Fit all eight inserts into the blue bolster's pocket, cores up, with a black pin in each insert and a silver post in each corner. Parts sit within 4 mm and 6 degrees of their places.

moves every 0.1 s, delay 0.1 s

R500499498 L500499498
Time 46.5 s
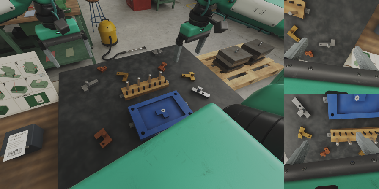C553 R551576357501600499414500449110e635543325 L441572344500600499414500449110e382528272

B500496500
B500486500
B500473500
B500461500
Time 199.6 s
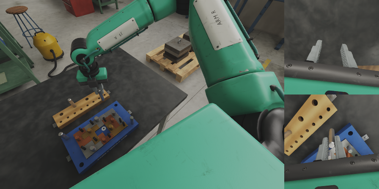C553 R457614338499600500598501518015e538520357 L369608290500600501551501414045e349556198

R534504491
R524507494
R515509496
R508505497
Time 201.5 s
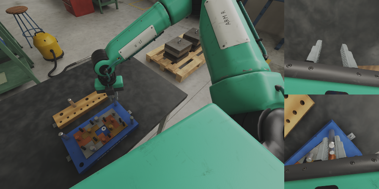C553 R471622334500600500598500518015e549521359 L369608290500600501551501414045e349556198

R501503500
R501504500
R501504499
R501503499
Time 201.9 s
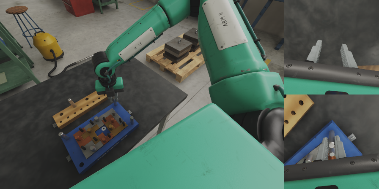C553 R471624334500600500598500519015e548523360 L369608290500600501551501414045e349556198

R502503500
hold
hold
hold
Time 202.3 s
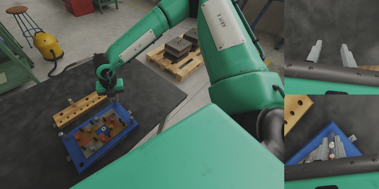C553 R471625334500600500598500518015e548523360 L369608290500600501551501414045e349556199

R501501500500500500513 L501499500
hold
hold
hold
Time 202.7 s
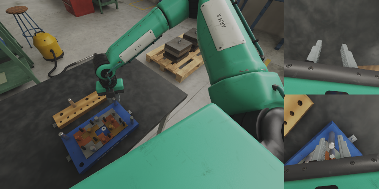C553 R471625334500600500598500518028e547524360 L369609290500600501551501414045e349556198

R502493499
R502483499
R499479499
R496480499
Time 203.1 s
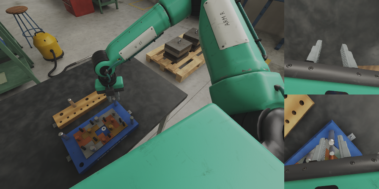C553 R471621334500600500598500518028e549522359 L369608290500600501551501414045e349556198

R487485499500500500506e489492496
R474489499
R462492499
R453495499
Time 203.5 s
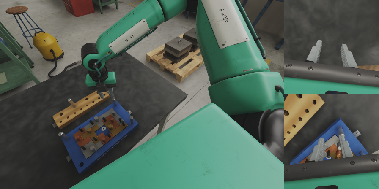C553 R461615334500600500598500518034e544519358 L369608290500600501551501414045e348556199

R449497499
R449498499
R450500499
R451501499
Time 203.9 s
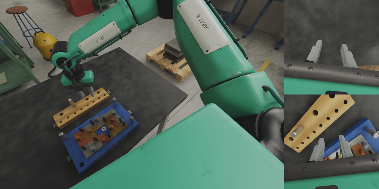C553 R439614334501600500598500518034e525522354 L369609290500600501551501414045e349556199

R455503499
R462505500
R473507500
R483508500
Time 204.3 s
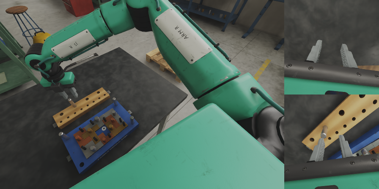C553 R420616334501600500598499518034e508529349 L369609290500600501551501414045e349556199

R492507500
R498503500
hold
R501499499
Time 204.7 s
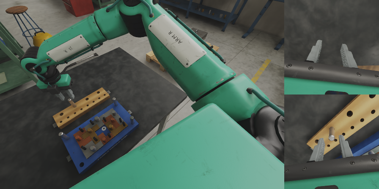C553 R416619334500600500598500518034e503532347 L370608290500600501551501414045e349556199

hold
R501502500
R501507500
R502511500
R502512500
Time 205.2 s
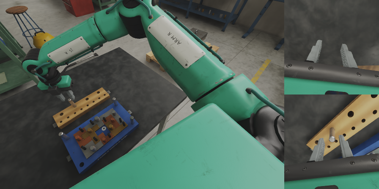C553 R416621334500600500598500518034e503533347 L369608290500600501551501414045e349556199

R502511500500500500492
R501509499
R501505499
R501502500
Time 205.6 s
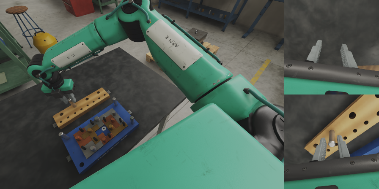C553 R416626334500600500598500518026e502536347 L369608290500600501551501414045e349556199

R502500500
hold
hold
R501499500500500500474
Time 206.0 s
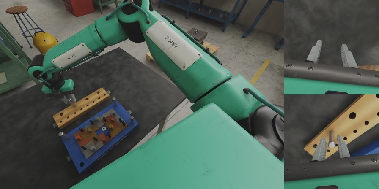C553 R416627334500600500598500518026e502536347 L369608290500600501551501414045e349556199

hold
hold
hold
R501497499
R501486499e499491497
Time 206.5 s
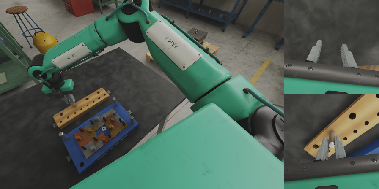C553 R416626334500600500598500518015e502536347 L369608290500600501551501414045e349556199

R502474499e502484497
R504471496e504486499
R506474491
R511478479
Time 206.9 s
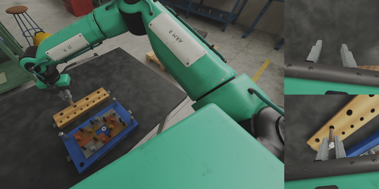C553 R416617333500600500598500518015e503530346 L370608290500600501551501414045e349556199

R515481466
R519485458
R522489454
R523491452
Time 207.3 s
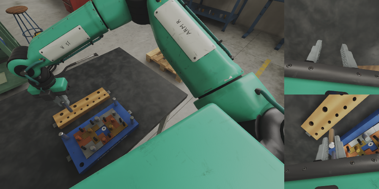C553 R423610317500600500598500518015e506522345 L369608290500600501551501414045e349556199

R523492453
R523494452
R523495451
R522497451e490486485
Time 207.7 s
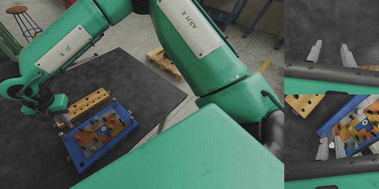C553 R433607296500600500598500518015e506515341 L369608290500600501551501414045e349556199

R522499452
R522503454
R521507457
R517512465
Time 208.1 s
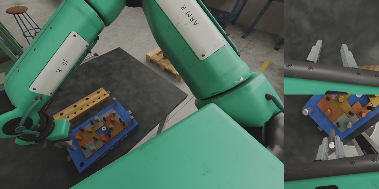C553 R442608276500600501598500518015e501508334 L369608290500600501551501414045e349556199

R513517474
R508518486
R503515495
R502508498
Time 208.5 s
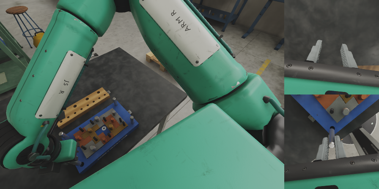C553 R446615266500600500598500518015e494509328 L369608290500600501551501414045e349556199

hold
hold
hold
R501499500
R501501501
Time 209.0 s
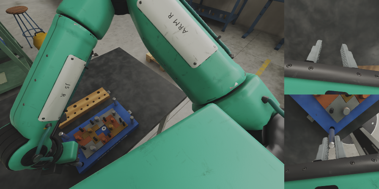C553 R446617266500600500598500518015e493510328 L369608290500600501551501414045e349556199

R502503501
R502504501
R502504500
R501503500
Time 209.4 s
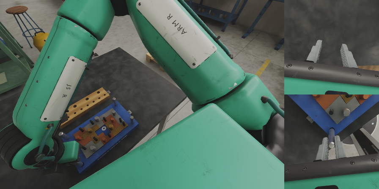C553 R446618267500600500598500518015e493511328 L369608290500600501551501414045e349556199

R501503500
R501504500
R501504500
R501503499
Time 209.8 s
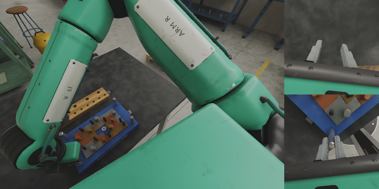C553 R446620267500600500598500518015e492512328 L369608290500600501551501414045e349556199

R502503499
R502504500
R501504500
R501503499
